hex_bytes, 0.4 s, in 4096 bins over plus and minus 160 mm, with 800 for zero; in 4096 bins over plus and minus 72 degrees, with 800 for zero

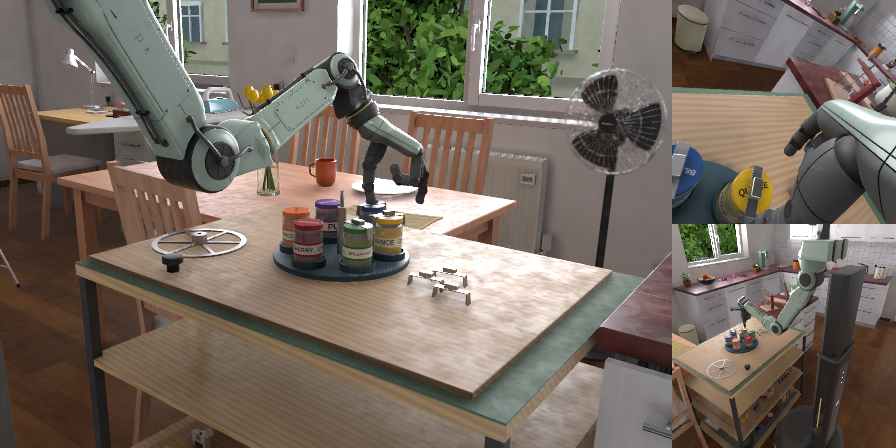R 121 302 1274, 0 100 1, 100 0 4, 51, tips 20 8 148, 19 104 150, 8 52 89, -13 48 79. Base. Camera 457, 0 27 96, 100 -1 0

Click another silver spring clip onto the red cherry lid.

5549F18DD8037FA9CA8E9800800800800800800800800800800800800800800800
